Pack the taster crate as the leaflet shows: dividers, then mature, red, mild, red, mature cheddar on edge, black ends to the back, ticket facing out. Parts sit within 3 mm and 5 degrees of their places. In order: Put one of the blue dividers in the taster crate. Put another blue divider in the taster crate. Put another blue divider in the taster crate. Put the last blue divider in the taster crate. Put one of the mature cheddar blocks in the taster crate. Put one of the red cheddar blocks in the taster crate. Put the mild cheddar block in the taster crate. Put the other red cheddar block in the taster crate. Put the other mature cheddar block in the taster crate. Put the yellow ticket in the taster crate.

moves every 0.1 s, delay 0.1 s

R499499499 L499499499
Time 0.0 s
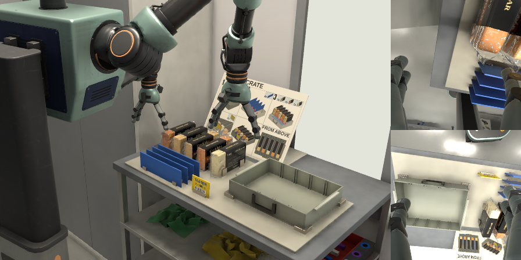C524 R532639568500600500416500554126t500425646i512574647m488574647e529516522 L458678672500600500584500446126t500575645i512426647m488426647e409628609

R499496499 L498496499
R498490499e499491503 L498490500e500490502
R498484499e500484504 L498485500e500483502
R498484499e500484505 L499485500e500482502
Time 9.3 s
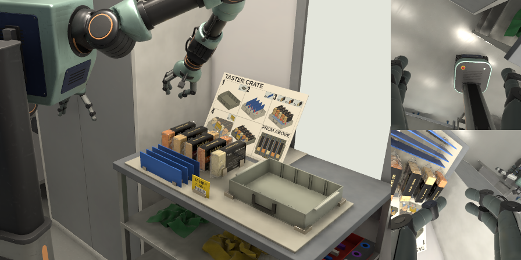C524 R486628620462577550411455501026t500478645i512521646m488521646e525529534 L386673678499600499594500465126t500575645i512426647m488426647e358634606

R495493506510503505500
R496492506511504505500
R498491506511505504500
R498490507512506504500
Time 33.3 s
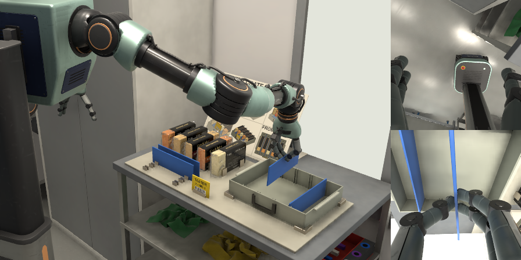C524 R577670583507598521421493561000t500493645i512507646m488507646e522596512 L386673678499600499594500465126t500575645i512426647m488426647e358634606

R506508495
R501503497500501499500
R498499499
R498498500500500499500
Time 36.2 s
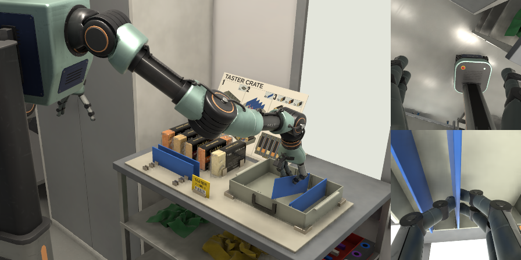C524 R582690581516596523427496568000t500493644i512508645m488508646e515610520 L385673678500600499594500465126t500575645i512426647m488426647e358633606

hold
hold
hold
R497499497500500500500
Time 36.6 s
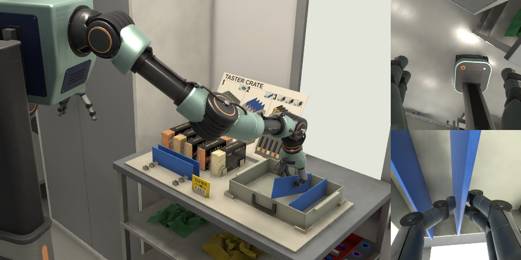C524 R583692581515596523427495568000t500494644i512508646m488508646e515611520 L386673678499600499594500465126t500575645i512426647m488426647e358634606

R498493498
R500486498503500498500
R501480499506500496500
R499477499509500494500
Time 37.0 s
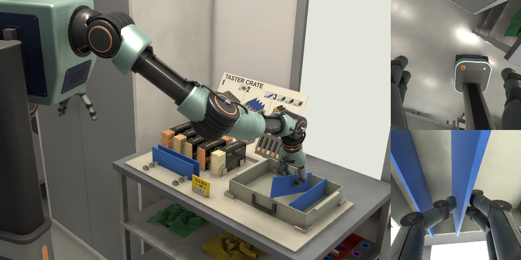C524 R582691580515596523427495568000t500494644i512508646m488508647e516609516 L386673678499600499594500465126t500575645i512426647m488426647e358634606

R499477500511499492500
R499482499510499493500
R499488500507499496500
R499493501
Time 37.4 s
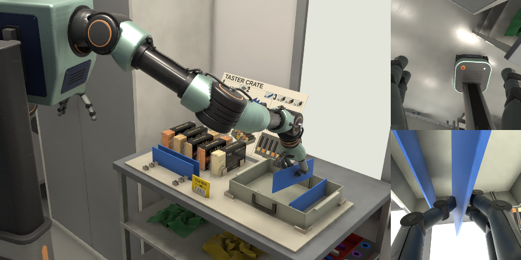C524 R583682580525589537426493567000t500494644i512508646m488509647e519598505 L386673677499600499594500465126t500575645i512426647m488426647e358634606

R499497500
hold
hold
hold
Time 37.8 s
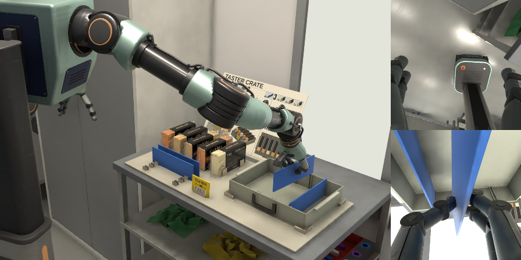C524 R584680581526588539426492566000t500494644i512508646m488509647e519595504 L386673678499600499594500465126t500575645i512426647m488426647e358634606

hold
R498498499
hold
R498498499
hold
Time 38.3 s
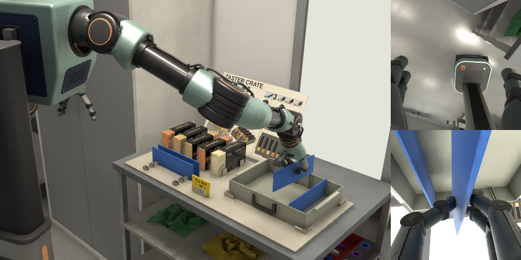C524 R583680581526588540426492566000t500494644i512508646m488509647e519595504 L386673678499600499594500465126t500575645i512426647m488426647e358634606

R498498499
hold
R499499499502499501500
R500500499504497504500
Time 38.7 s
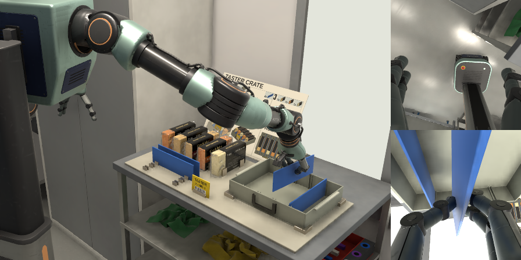C524 R583680581526588540425492566000t500494644i512508646m488509647e519595503 L386673678499600499594500465126t500575645i512426647m488426647e358634606

R500501499504497505500
R499503500
R499505500
R499507499i500479489
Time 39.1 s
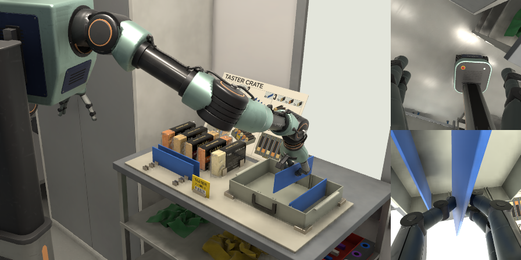C524 R584682581520587544424485563000t500494644i512508646m488509647e519597505 L386673678499600499594500465126t500575645i512426647m488426647e358634606

R499507500
R500505501
R501502501
R500501501
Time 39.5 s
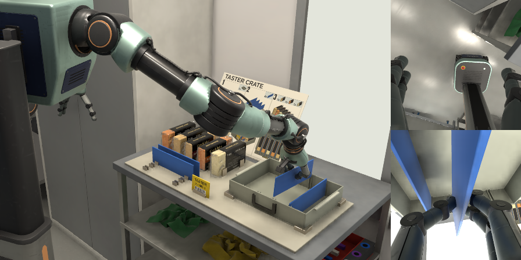C524 R584685581520587544424486563000t500494644i512508646m488509647e517602507 L386673678499600499594500465126t500575645i512426647m488426647e358634606

hold
R499498500
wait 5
R499498500
hold
hold
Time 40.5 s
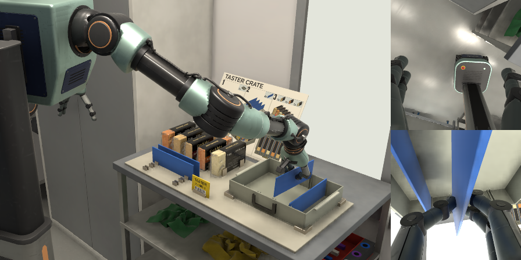C524 R584686582520587544424486563000t500494644i512508646m488509647e517603508 L386673678499600499594500465126t500575645i512426647m488426647e358634606

R499499500
hold
R499499499501500499500
R499500498503499498500
R498502498503499498500
R498503498503500498500
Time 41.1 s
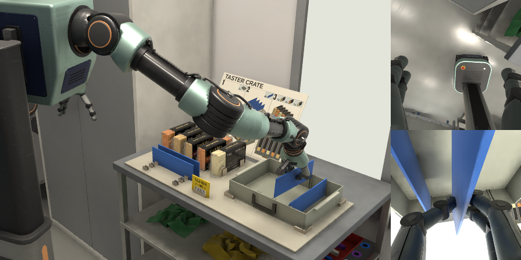C524 R584686582521586546423485562000t500494644i512508646m488509647e517603507 L386673678499600499594500465126t500575645i512426647m488426647e358634606

R497504498503500497500
R497506498503500497500
R497507499502500498500
R498508499t500522487i500478488
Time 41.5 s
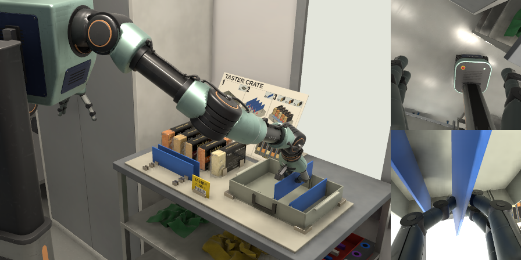C524 R584689581524583550423486562000t500494644i512508646m488509647e515604506 L386673678499600499594500465126t500575645i512426647m488426647e358634606

R499506499
hold
hold
hold
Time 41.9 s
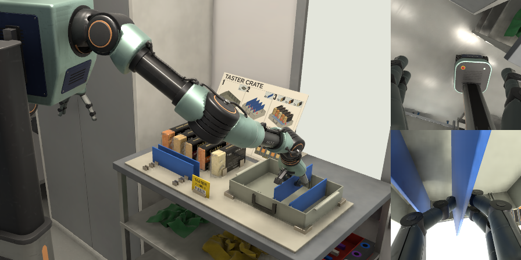C524 R584691581524583550423485562000t500494644i512508646m488509647e514607507 L386673678499600499594500465126t500575645i512426647m488426647e358634606

hold
R498501499
R498505499499501499500
R498508499497502497500
R497510500497503497500
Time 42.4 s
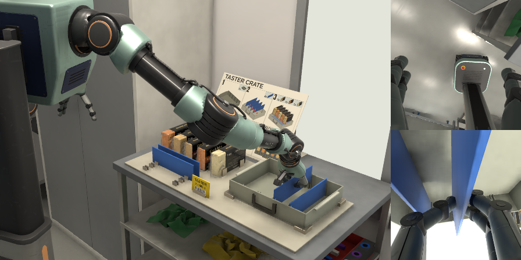C524 R584693581526583549423487563000t500494644i512508646m488509647e513608508 L386673678499600499594500465126t500575645i512426647m488426647e358634606

R497510500497503497500
R498509499497503497500
R498506499498502497500
R498504499499502498500
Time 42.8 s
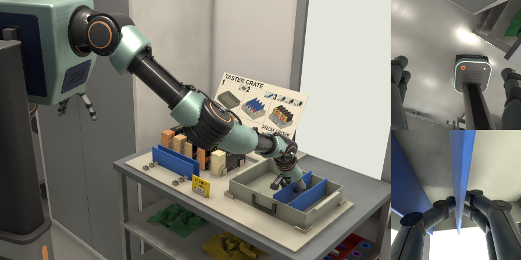C524 R583698581531584544425493566000t500494644i512508646m488509647e511612509 L386673678499600499594500465126t500575645i512426647m488426647e358634606

R499502499499501499500
R499501499
hold
R499500499
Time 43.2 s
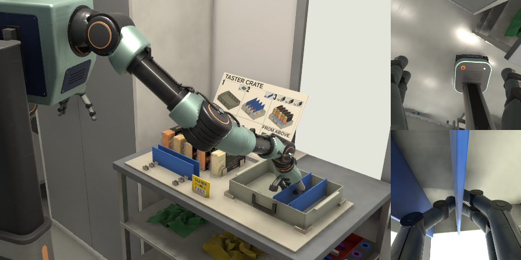C524 R583699581533584543426495567000t500494644i512508646m488509647e510613510 L386673678499600499594500465126t500575645i512426647m488426647e358634606

hold
hold
R499499499499501499500t500512494i500489495m500489495
R499498500t500499500i500499500m500499500
R499497500499501498500t500499500i500501500m500501500
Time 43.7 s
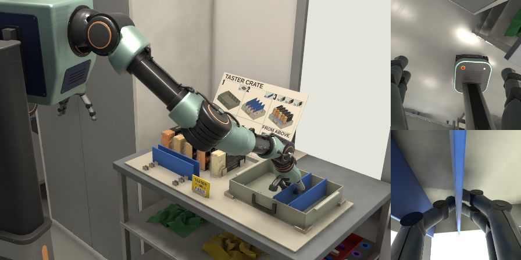C524 R583699581534584542426496568000t500493644i512508646m488509647e510613510 L386673678499600499594500465126t500575645i512426647m488426647e358634606

R499495499498502498500t500498500i500503500m500503500
R498490500t500497500i500504500m500504500
R498482500
R498470500i500501500
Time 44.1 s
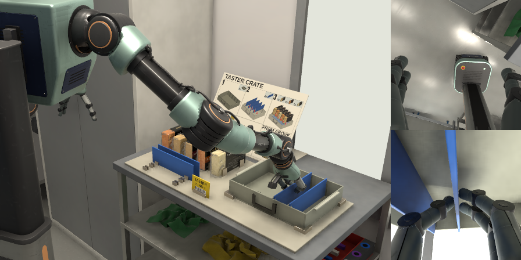C524 R584697581536585540428498569004t500490645i512511646m488512647e510612509 L386673678499600499594500465126t500575645i512426647m488426647e358634606

R494460501500497500500t500498500i500501500
R478463510499490501500t500497500
R461471519498483502500m500500499
R450481524496479502500
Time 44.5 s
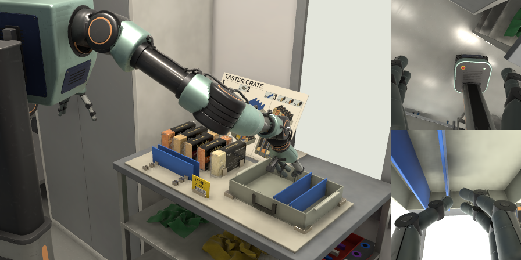C524 R577682584531585542421499561010t500487645i512513646m488514647e517598502 L386673677499600499594500465126t500575645i512426647m488426647e358634606

R447489525496477502500t500499501
R446493526496475503500
R447496526496475502500
R446498526496476501500
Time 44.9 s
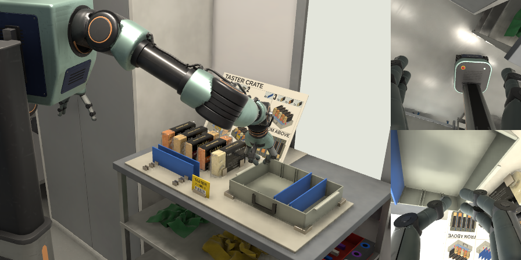C524 R554678596513589544405499531011t500485646i512513646m488513646e518595501 L386673678499600499594500465126t500575645i512426647m488426647e358634606

R446499527495476501500
R446500527495476500500
R446500527495476500500
R446500527495476500500
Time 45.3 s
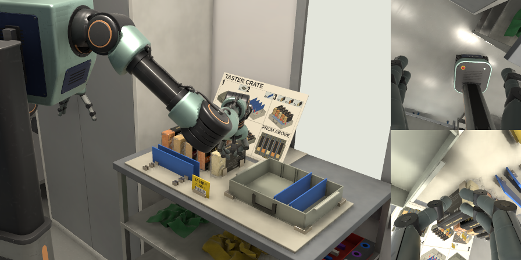C524 R531679607498592540400500495011t500485646i512513646m488513646e510612507 L386673678499600500594501465126t500575645i512426647m488426647e358634606

R446500527496476499500
R447501526496477498500
R447502526496477498500
R448503526496477498500
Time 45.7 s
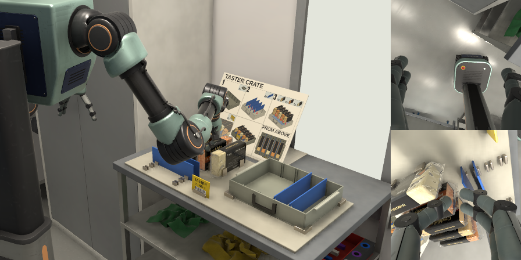C524 R508679619487594531408500460011t500485646i512513646m488513646e494630523 L386673678499600499594500465126t500575645i512426647m488426647e358634606

R449504525496478498500
R455505522497481498500
R462507518497483498500
R475508511498489498500
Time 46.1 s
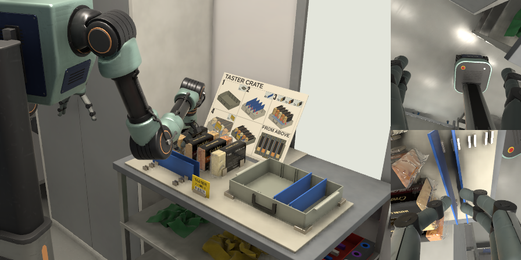C524 R487682629481596521425500434011t500485646i512513646m488513646e473639541 L386673678499600499594500465126t500575645i512426647m488426647e358634606

R485508506499494499500
R494505502500497499500
hold
hold
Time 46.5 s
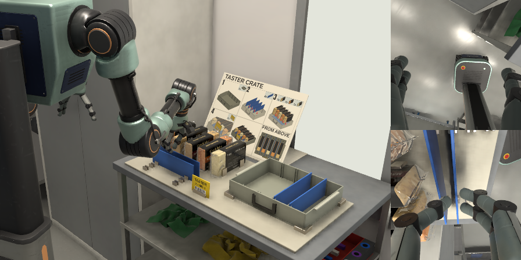C524 R482685632481597517431500427011t500485646i512513646m488513646e465640548 L386673678499600499594500465126t500575645i512426647m488426647e358634606

hold
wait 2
R501499499
R501500498
hold
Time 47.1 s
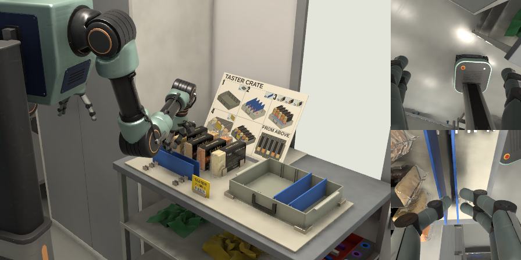C524 R482685632482597518431500427011t500485646i512513646m488513646e465640548 L386673678499600499594500465126t500575645i512426647m488426647e358634606

hold
hold
R499503499501501499500
R499508498502501499500
R498514498502501499500
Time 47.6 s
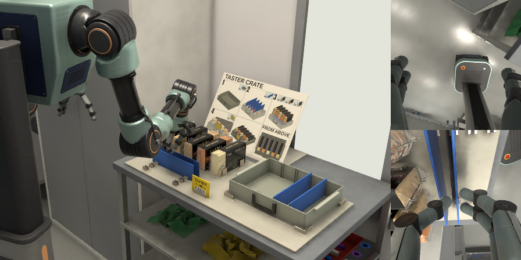C524 R482686632482597518431501428011t500485646i512513646m488513646e465640547 L386673678499600499594500465126t500575645i512426647m488426647e358634606

R498518498502501498500
R498515498
R499510499
R500505499
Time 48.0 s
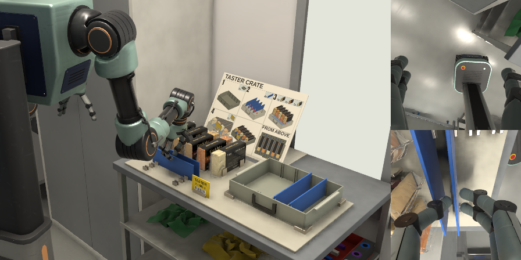C524 R482692631484597521430504429011t500485646i512513646m488513646e463641545 L386673678499600499594500465126t500575645i512426647m488426647e358634606

hold
hold
hold
R499499499t500506500i500495500m500496500
hold
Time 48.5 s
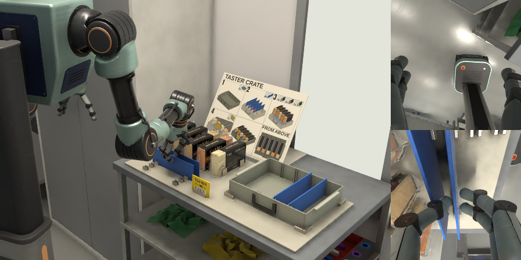C524 R482694631484597521430504429011t500485646i512513646m488513646e462641544 L386673678499600499594500465126t500575645i512426647m488426647e358634606

Rt500506500i500495500m500496500
Rt500506500i500495500m500496500
Rt500501499i500499500m500495500
Rt500506497i500496498m500496498
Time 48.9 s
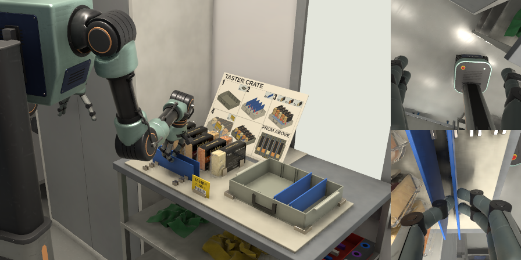C524 R482694631484597521430504429001t500491646i512509647m488510647e462641544 L386673678499600499594500465126t500575645i512426647m488426647e358634606

R500495499t500516491i500488494m500489494
R500488499t500525485i500481490m500483491
R500475499t500526484i500480490m500481490
R500459499
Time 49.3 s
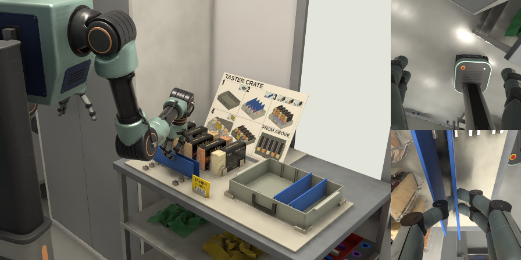C524 R482692631484597521430504429000t500493645i512508646m488508646e463641544 L386673678499600499594500465126t500575645i512426647m488426647e358634606

R508451494500502500500i500480490
R522454484500506500500
R535465474499509501500
R546477467499512501500
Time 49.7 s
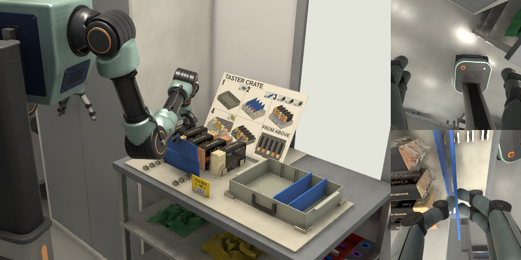C524 R488672627486597522426504433000t500493645i512508646m488508646e470640543 L385673678500600499594500465126t500575645i512426647m488426647e358634606

R551488464499513501500
R551494463499513501500
R552497464499515501500
R551499466499517501500
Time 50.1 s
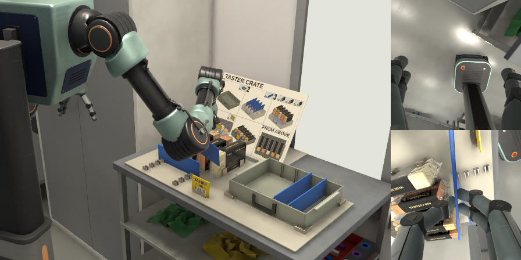C524 R508667614489597523415503447000t500493645i512508646m488508646e497628524 L386673678499600499594500465126t500575645i512426647m488426647e358634606

R554499470499523501500
R557500475498531502500
R558500480498537502500
R558501483499539502500
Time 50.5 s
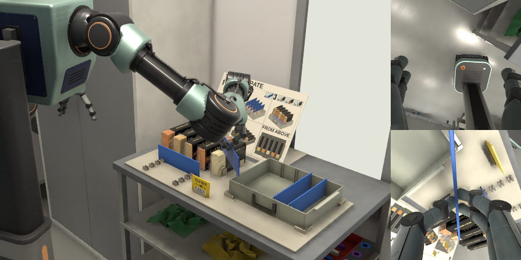C524 R532668601494597523402499479000t500493645i512508646m488508646e515607510 L386673677499600499594500465126t500575645i512426647m488426647e358634606

R557502484499540502500
R555503485499539503500
R549504486499535502500
R541506488500529502500
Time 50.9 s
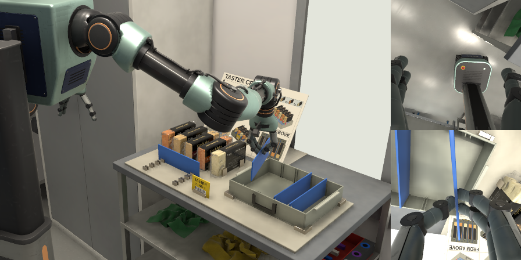C524 R560669594504598522410494543000t500493645i512508646m488508646e519601511 L386673678499600499594500465126t500575645i512426647m488426647e358634606

R530507492500522501500
R517508495500513500500
R507506497500507499500
hold
